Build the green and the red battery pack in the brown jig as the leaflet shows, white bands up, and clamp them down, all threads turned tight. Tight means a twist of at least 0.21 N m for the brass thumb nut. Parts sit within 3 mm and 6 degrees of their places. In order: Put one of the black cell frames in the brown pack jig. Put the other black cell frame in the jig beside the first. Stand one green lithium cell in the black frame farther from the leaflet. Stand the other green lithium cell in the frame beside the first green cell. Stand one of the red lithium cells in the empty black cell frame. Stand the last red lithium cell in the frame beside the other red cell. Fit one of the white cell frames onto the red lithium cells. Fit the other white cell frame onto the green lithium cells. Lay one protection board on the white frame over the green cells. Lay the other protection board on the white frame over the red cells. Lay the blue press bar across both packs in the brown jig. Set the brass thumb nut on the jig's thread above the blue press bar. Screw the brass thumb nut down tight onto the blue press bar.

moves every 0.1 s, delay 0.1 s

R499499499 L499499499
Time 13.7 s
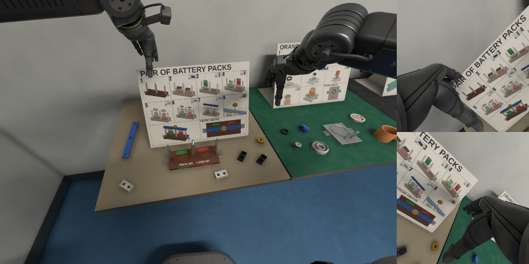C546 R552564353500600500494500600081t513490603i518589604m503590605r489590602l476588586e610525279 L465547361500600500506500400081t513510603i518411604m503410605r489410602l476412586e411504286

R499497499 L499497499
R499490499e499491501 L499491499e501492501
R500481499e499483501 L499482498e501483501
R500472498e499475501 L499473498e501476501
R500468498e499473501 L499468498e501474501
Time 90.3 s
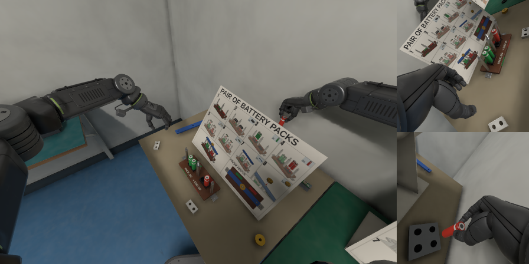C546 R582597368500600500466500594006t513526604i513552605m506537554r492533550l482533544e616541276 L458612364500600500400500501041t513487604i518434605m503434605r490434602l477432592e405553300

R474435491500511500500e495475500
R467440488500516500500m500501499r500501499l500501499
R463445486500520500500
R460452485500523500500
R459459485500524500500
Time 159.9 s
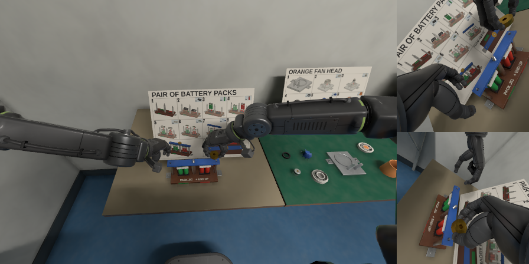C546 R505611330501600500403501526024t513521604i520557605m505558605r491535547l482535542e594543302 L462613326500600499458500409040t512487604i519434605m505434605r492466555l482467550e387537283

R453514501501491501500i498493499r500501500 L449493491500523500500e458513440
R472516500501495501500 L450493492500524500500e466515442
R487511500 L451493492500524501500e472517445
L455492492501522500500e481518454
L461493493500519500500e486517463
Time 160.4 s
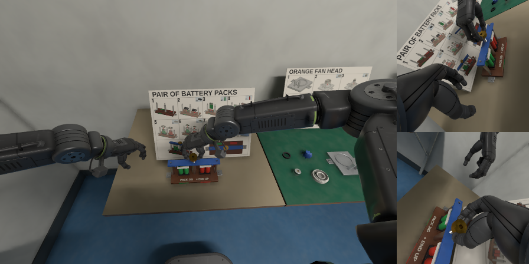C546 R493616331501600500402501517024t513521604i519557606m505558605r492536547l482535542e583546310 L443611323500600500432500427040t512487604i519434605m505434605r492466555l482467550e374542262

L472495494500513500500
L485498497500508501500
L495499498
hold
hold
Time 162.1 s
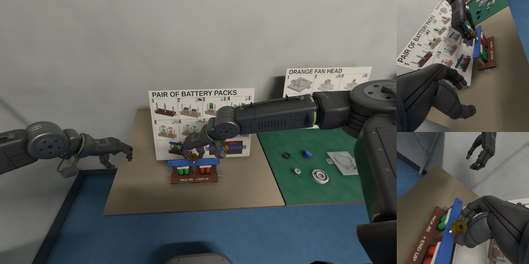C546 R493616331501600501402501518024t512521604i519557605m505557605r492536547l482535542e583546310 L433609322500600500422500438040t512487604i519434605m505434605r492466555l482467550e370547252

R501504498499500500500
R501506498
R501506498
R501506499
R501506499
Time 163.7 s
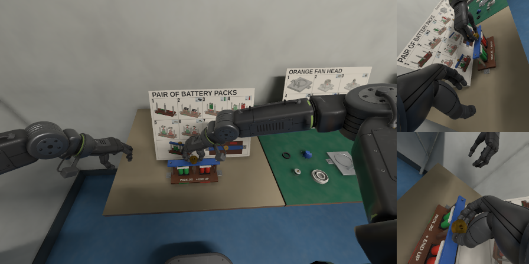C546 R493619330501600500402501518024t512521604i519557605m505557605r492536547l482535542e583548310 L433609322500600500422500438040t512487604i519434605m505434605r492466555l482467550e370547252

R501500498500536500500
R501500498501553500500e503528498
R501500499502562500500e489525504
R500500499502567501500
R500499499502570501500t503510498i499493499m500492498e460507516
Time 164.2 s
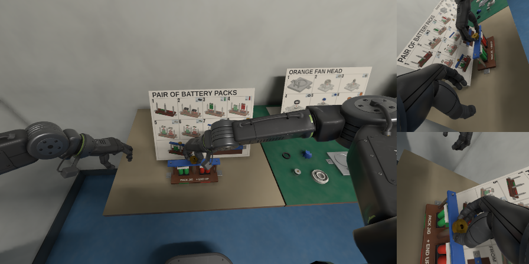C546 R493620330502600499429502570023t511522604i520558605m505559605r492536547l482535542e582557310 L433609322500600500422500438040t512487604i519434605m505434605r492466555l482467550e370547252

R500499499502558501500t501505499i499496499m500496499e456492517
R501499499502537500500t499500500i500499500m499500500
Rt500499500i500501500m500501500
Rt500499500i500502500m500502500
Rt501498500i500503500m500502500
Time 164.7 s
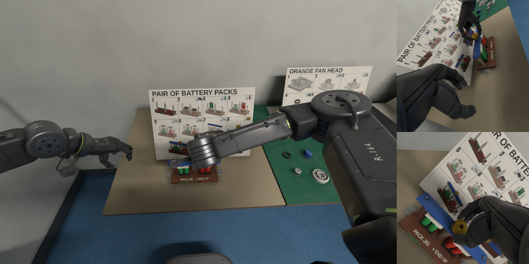C546 R493618330500600500483500598026t510521604i520558605m505560605r492536547l482535542e571554315 L434608322500600500422500438040t512487604i519434605m505434605r492466555l482467550e370547252

Rt500497500i500503500m500503500
Rt501492500i500508500m500506500r500499503l500499503
Ri500506500m500504500l500499502
Rt501495500i500503500r500498506l501498505
Rt501498500r500500503l500499502
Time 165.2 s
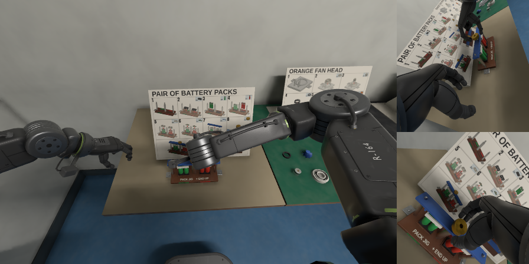C546 R493618330501600500484500599040t512513604i520567605m505566605r492535550l482534545e570554315 L434608322500600500422500438040t512487604i519434605m505434605r492466555l482467550e370547252

R505500498r500500503l501498503e503495499
R513501495500500501500r500500502l501499502e509489498 Le501496503
R519501492e514484497
R520501488r500500502l500500501e512480497
R516499485l500500501e506479498 Le501501502
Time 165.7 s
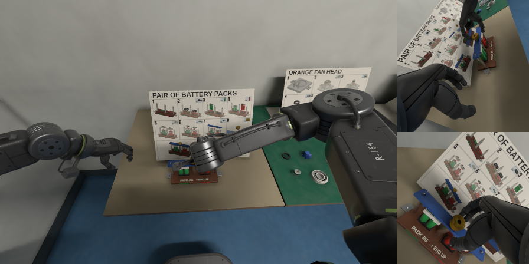C546 R497620329500600500483500599042t512512604i520568605m505566605r492534554l483532549e574551314 L434610322500600500422500438040t512487604i519434605m505434605r492466555l482467550e370546252

R510500481r500500501e497480500
R503500479500500500500i500496500e489481502
R495499479i500494500l500501501e480481504
R487499482i501493500e471482505
R480499486i502493500e467481506
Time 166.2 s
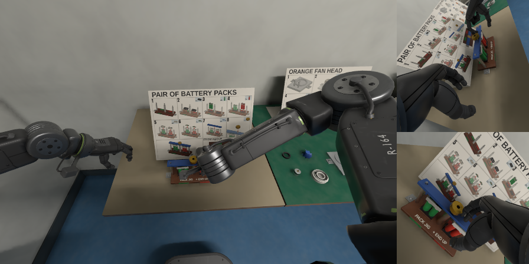C546 R500620322500600501484499599043t512512604i517570605m505566605r492534555l482533550e569542314 L433609321500600500422500438040t512487604i519434605m505434605r492466555l482467550e369547252

R476500491i504495500e465481505
R475500497i503501500e465481503
R476501504i502502500m503504500e469485501
R478502510i500503500m504509501e478491501
R485502517i499503500m503513502
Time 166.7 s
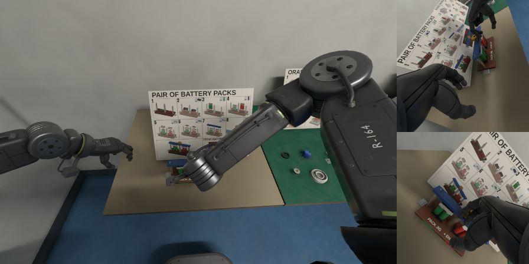C546 R491619320500600501484499599036t512512604i521564605m504557603r492534555l482533550e555535317 L433609322500600500422500438040t512487604i519434605m505434605r492466555l482467550e369547253

R494502521m503515503
R504502521m502514503
R512500517m500508501
R516499511m499498500
R519499506m498494499
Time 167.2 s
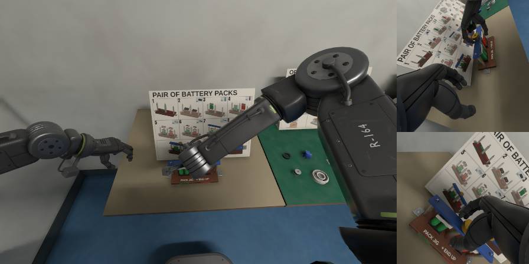C546 R490620327500600500484500599045t512512604i520566605m507573606r492534555l482533550e557535315 L434610322500600500422500438040t512487604i519434605m505434605r492466555l482467550e370546252

R521499502e518496496
R522500499m499497500
R520500493
R517500486
R510499481
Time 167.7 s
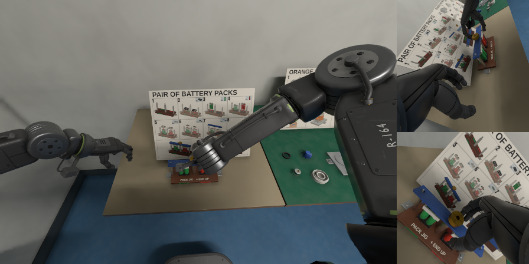C546 R498620328500600500484500599043t512512604i520569605m505567605r492534555l482533550e565534314 L434609322500600500422500438040t512487604i519434605m505434605r492466555l482467550e370547252

R503499479i500496500
R494500480i500494500
R486500483i501493500e482502504
R480500487e476502504
R477500492
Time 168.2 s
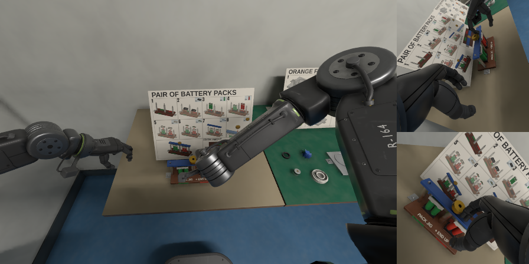C546 R498620321499600500484500599040t512512604i518563605m505567605r492534555l482533550e562535315 L433609322499600500422500438040t512487604i519434605m505434605r492466555l482467550e369547252

R476500497i503502501
R475501504i502502501m502504501
R478501511i500503500m502509502
R485502517m502513502
R494503520m503515503
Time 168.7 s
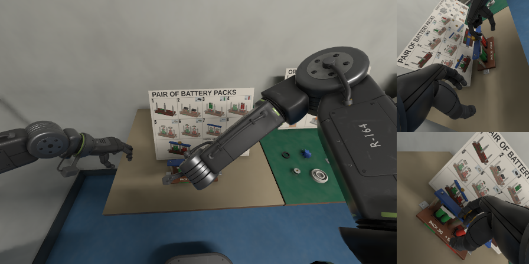C546 R489619322500600501484499599037t512512604i520565606m504557603r492534555l482533550e555536317 L434609322500600500422500438040t512487604i519434605m505434605r492466555l482467550e370547253

R504502521m503515503e505498499
R512501517m502509501
R517499511m499500500
R515498508m498495499
R509498508m498494499e512504499
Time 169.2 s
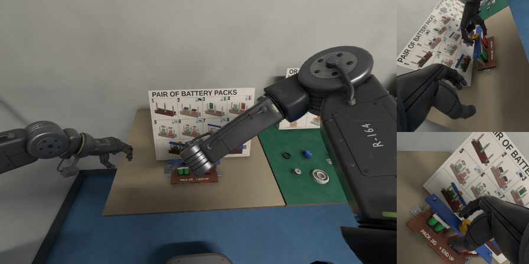C546 R492620328500600500484500599045t512512604i520566605m507572606r492534555l482533550e560535315 L434609321500600500422500438040t512487604i519434605m505434605r492466555l482467550e370547252

R504499508e508506500
R501500505
R501500502m500499500
R501499500
hold
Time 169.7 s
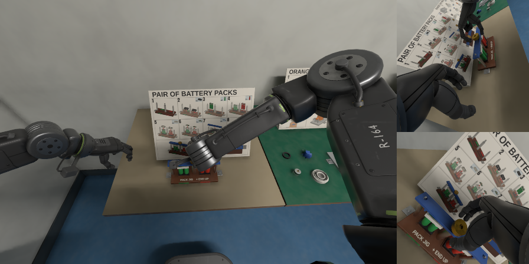C546 R493620331500600500483500599042t512512604i520566605m505567605r492534555l482533550e562536315 L434609322500600500422500438040t512487604i519434605m505434605r492466555l482467550e370547252

hold
R509500496
R517500492
R522500488
R520500485
R514500482
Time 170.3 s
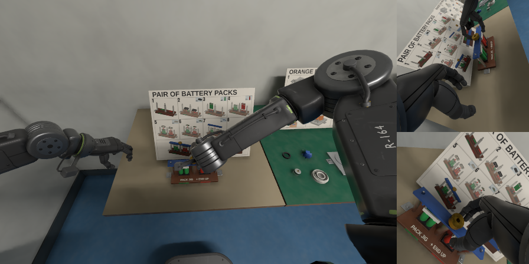C546 R497620329500600500484500599042t512512604i520567605m505567605r492534555l482533550e566536314 L434609322500600500422500438040t512487604i519434605m505434605r492466555l482467550e370547252

R507500480
R498500479i500497500e492500502
R490500481i500495500
R483500484i501494500
R478500489i502495500e472497504
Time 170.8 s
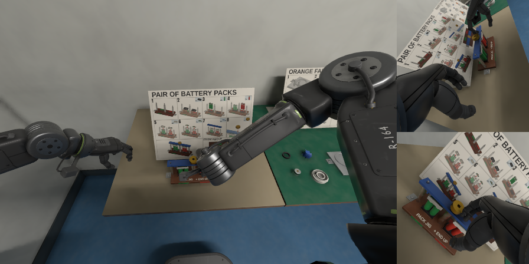C546 R499620321500600500484500599042t512512604i517566605m505567605r492534555l482533550e564537315 L433609322500600500422500438040t512487604i519434605m505434605r492466555l482467550e369547252

R476500495e471496503
R475500501i503502500
R477501508i502503500m503506501
R482502514i501503500m502509502
R491503519i499502500m502513503
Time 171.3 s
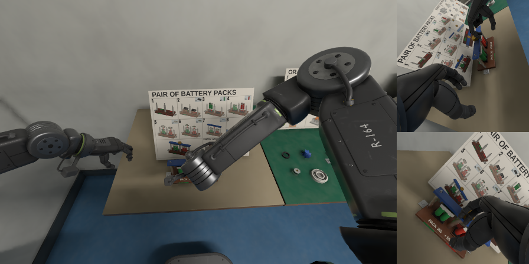C546 R490619321500600501484499599037t512512604i521565605m505558603r492534555l482533550e555536317 L433609322500600500422500438040t512487604i519434605m505434605r492466555l482467550e370547253

R500503521m501514503
R509502519m501513502
R516499515m500508501
R519498509m499500500e518495497
R521499505m499495499e517495496
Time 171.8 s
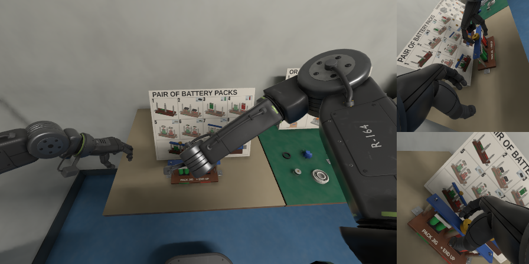C546 R492620328500600500484500599045t512512604i520566605m507573606r492534555l482533550e560536315 L434609322500600500422500438040t512487604i519434605m505434605r492466555l482467550e370546252

R521500500m499494499
R521500496
R518500489
R514500483i500497500m500499500
R505499479e496495500
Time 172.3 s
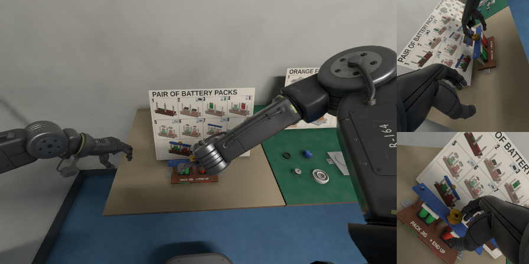C546 R500620327499600500483500599044t512512604i520569605m505567605r492534555l482533550e567535314 L434609322500600500422500438040t512487604i519434605m505434605r492466555l482467550e370547252

R497499479i500496500e487495502
R489499482e480496503
R482500486i502495500
R478500491
R476500496
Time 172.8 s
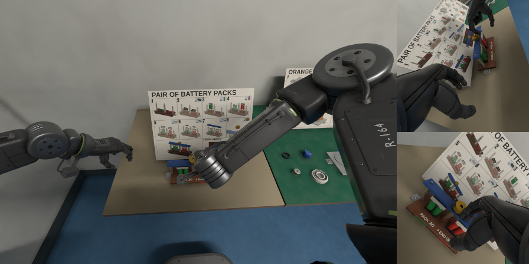C546 R497620320500600500484499599039t512512604i519562605m505566605r492534555l482533550e560534315 L433609322500600500422500438040t512487604i519434605m505434605r492466555l482467550e369547252

R476501502i502503500
R478502508i500503500m501506502
R484502515m502510503
R491502520m502514503
R501502522m502516503e503498499
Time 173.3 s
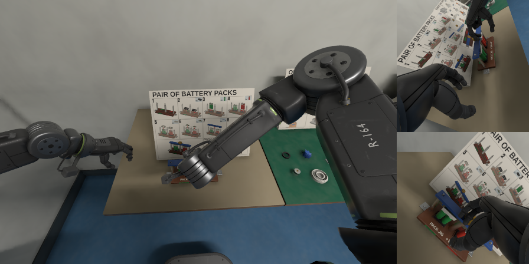C546 R489620322500600501484499599037t512512604i520566605m505558603r492534555l482533550e555535317 L434609322500600500422500438040t512487604i519434605m505434605r492466555l482467550e370547253

R510502520m501514502
R517500514m500506501
R520499507m499497500
R521498503m499493499
R521499500m499494499
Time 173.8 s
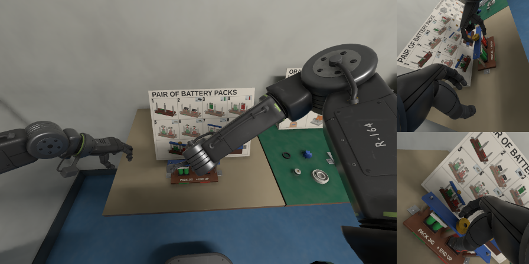C546 R493620329500600500483500599044t512512604i520566605m506571606r492534555l482533550e561534315 L434609322500600500422500438040t512487604i519434605m505434605r492466555l482467550e370547252

R521500494
R518500488
R512500482e506498499
R504500479i499496500
R495500480
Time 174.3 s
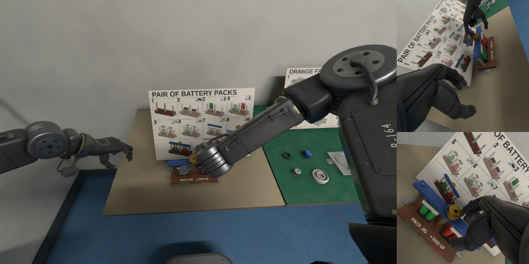C546 R500620325499600500484500599044t512512604i520570605m506567605r492534555l482533550e566534314 L433609321500600500422500438040t512487604i519434605m505434605r492466555l482467550e370546252

R488500482i500494500
R482500486
R477500491i503497500
R476500497i502501500
R476501503i502503500m501502500e477501502
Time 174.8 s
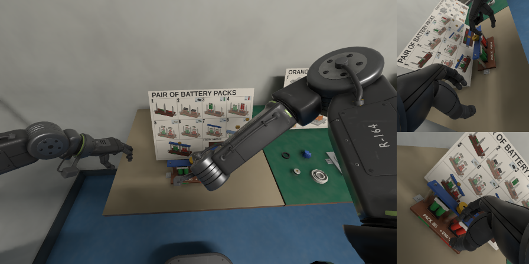C546 R495620320500600501485499599038t512512604i519563605m503563605r492534555l482533550e558536316 L433609322500600500422500438040t512487604i519434605m505434605r492466555l482467550e369547253

R478502509i501503500m502506501e484502502
R483502515m502510502e494506502
R488502518i500502500m502514503e499509502
R493502519m502515504
R502501518m501511502
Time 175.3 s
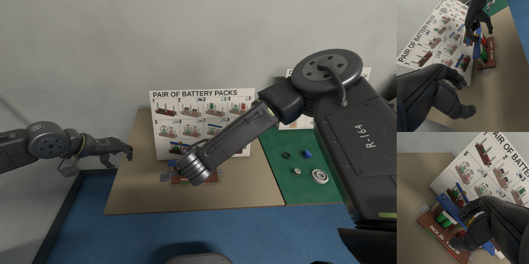C546 R488621324500600500484500599042t512512604i520566605m506567605r492534555l482533550e556537317 L434610322500600500422500438040t512487604i519434605m505434605r492466555l482467550e371546253

R509499517m500499500
R516498514m499495499
R519498510
R516499506
Rm500499500
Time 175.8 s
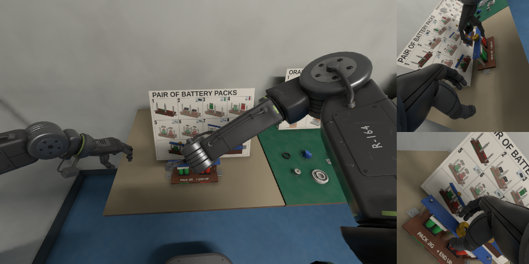C546 R492621330500600500484500599043t512512604i520567605m506568605r492534555l482533550e562537316 L434609322500600500422500438040t512487604i519434605m505434605r492466555l482467550e370547252

hold
hold
hold
R509500495e504497498
R517500491
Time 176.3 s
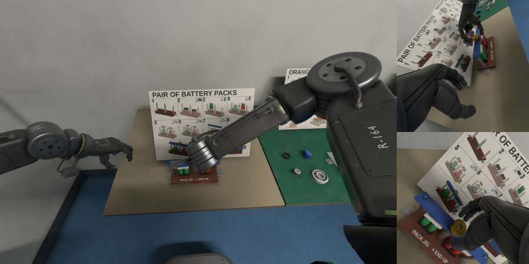C546 R494621331500600500483500599042t512512604i520567605m506567605r492534555l482533550e562537315 L434610322500600500422500438040t512487604i519434605m505434605r492466555l482467550e370547252

R522500487
R519500483
R512500480
R504500478i499496500
R494500479
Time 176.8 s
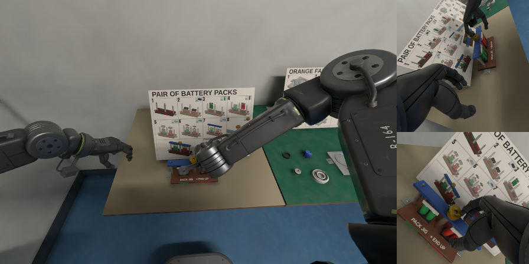C546 R500620325499600500484499599045t512512604i520572605m506567605r492534555l482533550e567536314 L433609321500600500422500438040t512487604i519434605m505434605r492466555l482467550e370547252

R485500481i501492500
R478500486i502492500e473501505
R473500491i504494500e468495504
R474501500i502501500e471494503
R475502506i501503500m501503501
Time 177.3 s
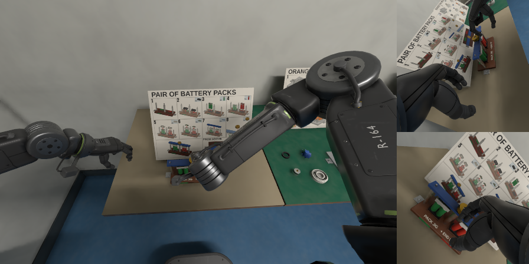C546 R494620320500600501485499599037t512512604i519562605m503561604r492534555l482533550e557536316 L433609322500600500422500438040t512487604i519434605m505434605r492466555l482467550e369547253

R478502512i500504500m502508502
R483503516499499500500m502513503
R493502521m502515503
R504501524
R516498521m500499500
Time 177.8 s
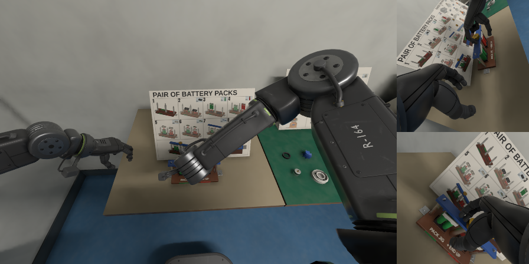C546 R488621325500600500484500599043t513512604i520566605m506570606r492534555l482533550e555537316 L434610322500600500422500438040t512487604i519434605m505434605r492466555l482467550e370547252

R522498515
R518498508m499496499
Re507497498
R503500501
hold
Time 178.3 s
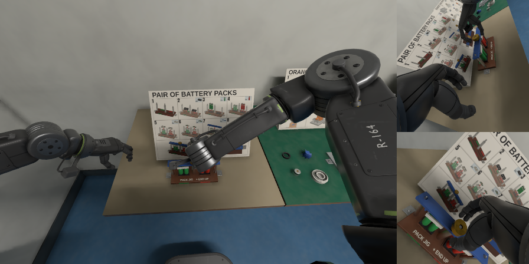C546 R493621331500600500484500599042t512512604i520566605m505567605r492534555l482533550e561536315 L433609322500600500422500438040t512487604i519434605m505434605r492466555l482467550e370547252

hold
hold
R502499499t500501500
R502499499500496500500t501510499i500496500m500496500r500500499l500500499
R502499500500480500500t500502500i500498500m500498500r500499500l500499500
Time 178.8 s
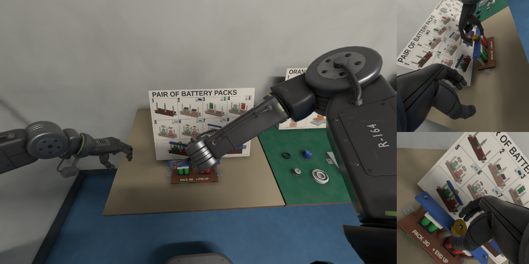C546 R493620331500600500483500599041t513513604i520566605m505567605r492534555l482533550e561535315 L434609322500600500422500438040t512487604i519434605m505434605r492466555l482467550e370547252

R501500499500461500500t500507499i500496500m500497500
R502500499500448500500t500498500i500500501m500499500e538498491
R502500499500442500500e536501491
R503499499499440500500i500501500l500501500e526499492
R502499498499441501500e504482494
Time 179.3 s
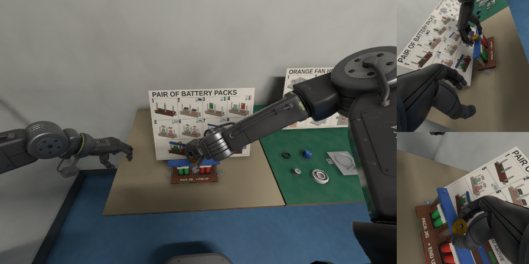C546 R494621331502600499424502565035t513516604i520564606m505563605r492533555l482532550e573534312 L433609322500600500422500438040t512487604i519434605m505434605r492466555l482467550e370547252

R500498499500454502500e481468496
R499497501501469503500e475470498
R498497502501480502500e493494500
R500498501501484501500
R501499499500484501500
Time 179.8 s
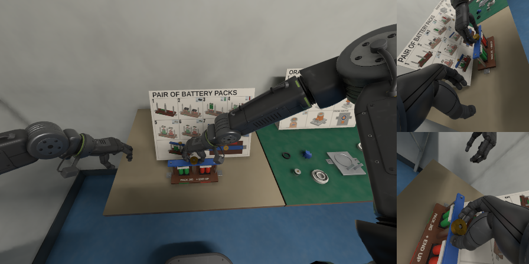C546 R493620331501600500402501520035t513516604i520564605m505563605r492533555l482533550e571528311 L434609322500600500422500438040t512487604i519434605m505434605r492466555l482467550e370547252

R503500499500483501500e530546501
R502500499500483500500e525546500
R501500499500487500500
R501499498500492500500
hold
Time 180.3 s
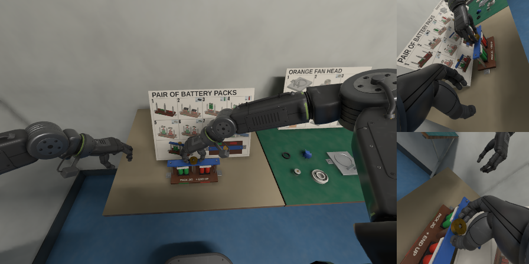C546 R493621331500600500400500500035t513516604i520564605m505563605r492533555l482533550e579544311 L433609322500600500422500438040t512487604i519434605m505434605r492466555l482467550e370547252

Ri500499500
R501500499t500504500i500495500m500496500
hold
Ri500495500m500496500
Rt500503500m500496500
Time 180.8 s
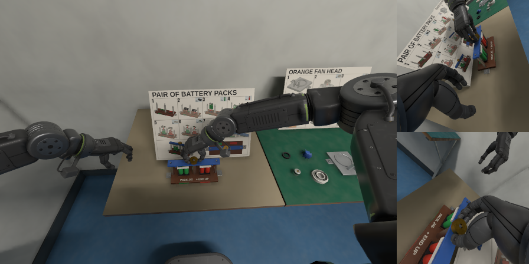C546 R494621331500600500400500499029t513519604i520560605m505560605r492533555l482533550e580544311 L433609322500600500422500438040t512487604i519434605m505434605r492466555l482467550e370547252

Ri500500499m500496501
Rt499503500i500500499m500501500
Rt499500500i500498500m500499500
Rt501513497i499491499m500493497r500501499l501500499
Rt503526491i498485496m500486494r500500497l501500498
Rt502523492m500487495
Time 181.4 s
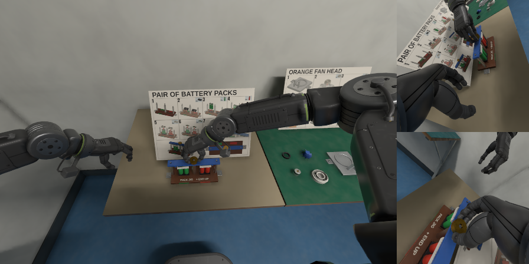C546 R494621331500600500400500499023t513522604i520558605m505557605r492534554l482533549e580544311 L433609322500600500422500438040t512487604i519434605m505434605r492466555l482467550e370547252

Rl500500498
R501499499r500500498l500500498
Rr500500498
Rr500500498l501500498
hold
Rr500500498l500500498
R501499499500503500500
R501499499500514500500
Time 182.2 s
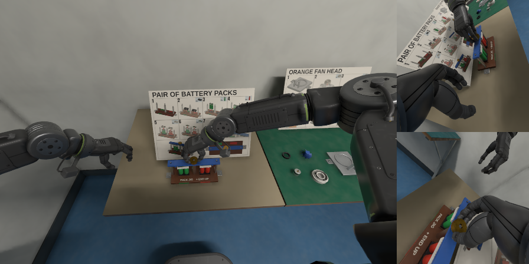C546 R494621331500600500400500499022t513522604i520557605m505557605r492533550l482533545e580544311 L433609322500600500422500438040t512487604i519434605m505434605r492466555l482467550e370547252

R501500499500526500500t503523492r500501499l500501499e492478500
R501500498500534500500e502491498
R501500498500537500500t505524491i498486496m499487495r500501499l500501499
R501499500500539501500t506523492i498487497l500501499
R501499501501539501500t509526490i498486496m499485494r499501499
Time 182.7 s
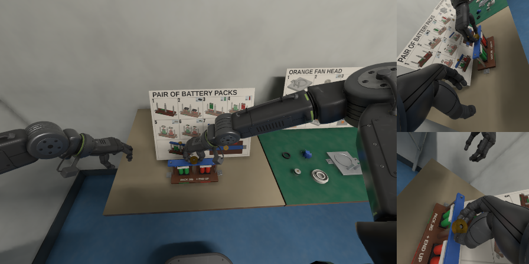C546 R494621331501600499407502537022t508523604i520557605m506558605r492534548l482534544e581542311 L434609322500600500422500438040t512487604i519434605m505434605r492466555l482467550e370547252

R502499501501540501500t510529488i497484495m499483493
R501499500501538501500t511532485i497483494m499482492r500501499
R501499500501531501500t512532485r500501499
R501499499501522500500t514532486i497483494
R501499499500516500500t515532485
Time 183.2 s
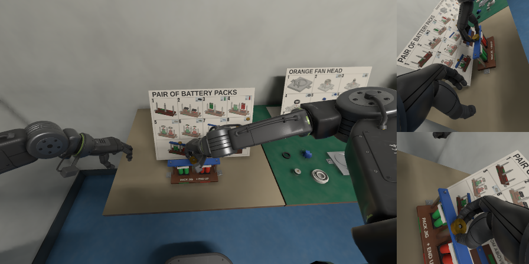C546 R494620331500600500438500578019t506524603i521556605m506556605r492536547l482535543e580552311 L433609322500600500422500438040t512487604i519434605m505434605r492466555l482467550e370547252

R501499499500514500500
R501499499500498500500t517532485i496483494
hold
Rt519532484i495482493
hold
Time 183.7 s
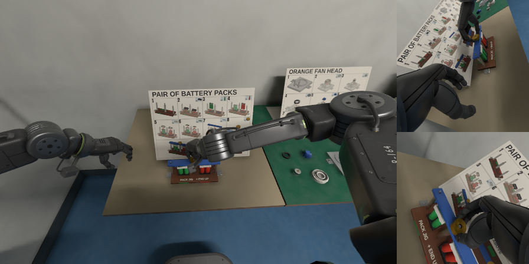C546 R494620331500600500443500582019t506524603i522556605m506556605r492536547l482535543e580553311 L433609322500600500422500438040t512487604i519434605m505434605r492466555l482467550e370547252

hold
Rt514526490i497485495m498488495
Rt504509498i500495499m499497499
Rt498499500i502500500m501502500
Rt499499500i501501500m501503500
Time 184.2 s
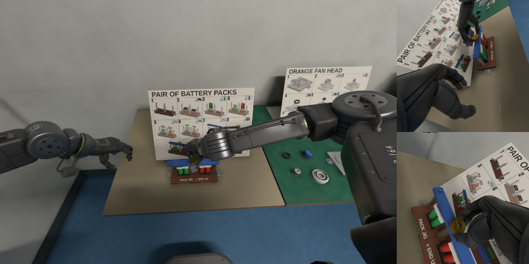C546 R494620331500600500441500581021t508523604i520558606m505555605r492536547l482535543e580553311 L433609321500600500422500438040t512487604i519434605m505434605r492466555l482467550e369547252

Rt500498500i501501500m501503500
Rt501498500i500502500m500503500
Rt502494500i500505500m500505500r500499501l500500501
Rt504492500i500506499m500506500r500498503l500500502
Rt504495501i500503500m499503501r500499505l501498504
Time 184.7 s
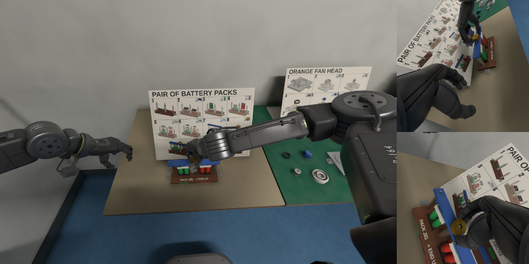C546 R494620331500600500442500581032t508518604i521562606m506561605r492535547l482535543e580553311 L433609322500600500422500438040t512487604i519434605m505434605r492466555l482467550e370547252

Rt504498501l500499503
R501498499t502498500i499502500m499503500r500500502l501498503
R501487499t501497500i499503500m500504500r500500502l501499502
R503474497t501497500m500504500l501499502
R513465492500502500500r500500502e514477493
